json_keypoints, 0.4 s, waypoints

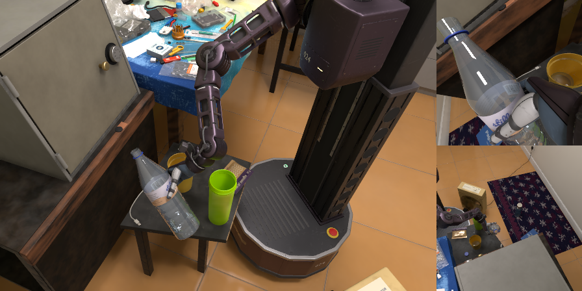R 562 19 187, 74 49 -47, 17 -80 -57, 77, tips 11 -6 104, 17 83 105, 4 83 105, -10 84 102, -23 80 90. Camera 698 609 1041, -31 -60 -73, -92 39 6
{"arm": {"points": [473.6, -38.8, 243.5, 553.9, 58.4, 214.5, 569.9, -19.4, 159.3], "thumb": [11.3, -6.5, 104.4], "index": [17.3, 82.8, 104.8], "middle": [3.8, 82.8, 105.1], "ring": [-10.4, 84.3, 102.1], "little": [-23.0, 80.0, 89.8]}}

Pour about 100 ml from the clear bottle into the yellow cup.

{"arm": {"points": [481.8, -54.1, 250.0, 545.7, 48.7, 212.0, 579.1, -17.5, 177.4], "thumb": [12.4, 9.4, 107.3], "index": [17.2, 72.7, 106.3], "middle": [3.7, 70.7, 104.5], "ring": [-9.9, 83.5, 102.3], "little": [-22.9, 80.1, 90.1]}}
